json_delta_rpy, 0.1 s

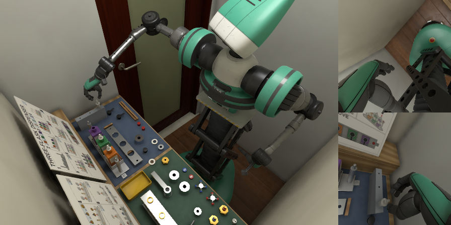R 438 -543 1028, 0 -1 -100, 83 -56 1, 22, tips 15 28 124, 23 66 125, 6 65 126, -10 40 66, -21 39 59. L 26 209 834, -37 -74 -56, 25 -66 71, 96, tips 15 12 123, 21 -106 124, 4 -106 125, -13 -107 122, -28 -104 102. Base. Camera 716 332 1846, -45 -47 -76, -72 70 0

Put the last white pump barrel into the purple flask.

{"right": {"position": {"x": 0.0, "y": 0.7, "z": -8.4}, "grip": 0.15, "thumb": {"thumb_x": 0.0, "thumb_y": 2.0, "thumb_z": 0.0}, "index": {"index_x": 0.0, "index_y": -2.0, "index_z": 0.0}, "middle": {"middle_x": 0.0, "middle_y": -3.0, "middle_z": 0.0}}}
